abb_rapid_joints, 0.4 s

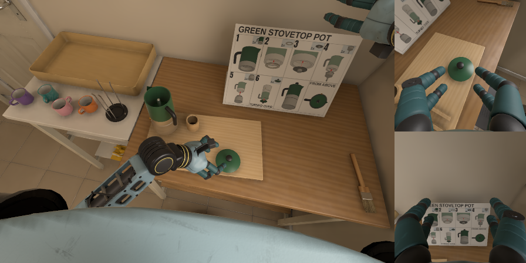R joints 91 79 -83 133 -147 60 -20, 559 -274 447, 94 -1 -34, -1 -100 0, 105, tips 19 -60 131, 19 61 131, -19 60 131, -19 -60 131. L joints -15 20 -35 128 23 -62 62, 329 -16 110, 33 -61 -72, -91 -42 -7, 51, tips 19 34 131, 19 -34 131, -19 -33 131, -19 34 131. Torso joints 843. Base. Head 8 62. Camera 115 8 674, 46 7 -88, 14 -99 0
T_ROB_R: MoveAbsJ [91.3,78.9,-82.6,132.7,-146.6,59.6,-20.3], vmax, fine, tool0;
T_ROB_R: g_MoveTo 104.9;
T_ROB_R: Set_thumb [18.8,-60.3,131.3];
T_ROB_R: Set_index [18.6,60.7,131.4];
T_ROB_R: Set_middle [-18.6,60.2,131.5];
T_ROB_R: Set_ring [-18.6,-60.2,131.1];
T_ROB_L: MoveAbsJ [-14.8,20.5,-35.2,128.1,23.4,-62.4,62.4], vmax, fine, tool0;
T_ROB_L: g_MoveTo 51.5;
T_ROB_L: Set_thumb [18.6,33.6,130.7];
T_ROB_L: Set_index [18.6,-34.1,131.2];
T_ROB_L: Set_middle [-18.6,-32.9,131.0];
T_ROB_L: Set_ring [-18.6,33.6,131.0];
Set_torso [843.0];
Set_base [0.0,0.0,0.0];
Set_head [8.0,62.0];

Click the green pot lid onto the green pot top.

T_ROB_R: MoveAbsJ [91.4,79.1,-82.5,133.1,-146.6,59.7,-20.2], vmax, fine, tool0;
T_ROB_R: g_MoveTo 104.7;
T_ROB_R: Set_thumb [18.8,-60.2,131.3];
T_ROB_R: Set_index [18.6,60.6,131.4];
T_ROB_R: Set_middle [-18.6,60.3,131.4];
T_ROB_R: Set_ring [-18.6,-60.3,130.7];
T_ROB_L: MoveAbsJ [3.9,11.8,-40.6,112.3,34.3,-73.9,55.7], vmax, fine, tool0;
T_ROB_L: g_MoveTo 55.3;
T_ROB_L: Set_thumb [18.6,35.6,130.7];
T_ROB_L: Set_index [18.6,-36.1,131.2];
T_ROB_L: Set_middle [-18.6,-35.9,131.0];
T_ROB_L: Set_ring [-18.6,35.6,131.0];
Set_base [0.0,-0.1,0.0];
